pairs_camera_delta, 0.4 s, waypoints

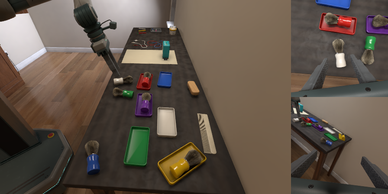R -453 192 156, 88 0 47, 44 39 -81, 128. L -144 -131 714, 34 71 62, 15 61 -78, 63. Camera 439, -1 -76 -65

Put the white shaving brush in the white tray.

R: position x=+0 y=+0 z=+0 rotation rx=+0.0 ry=+0.1 rz=-0.1 | L: position x=+1 y=+43 z=+34 rotation rx=+0.0 ry=-0.1 rz=+0.0 grip=-7
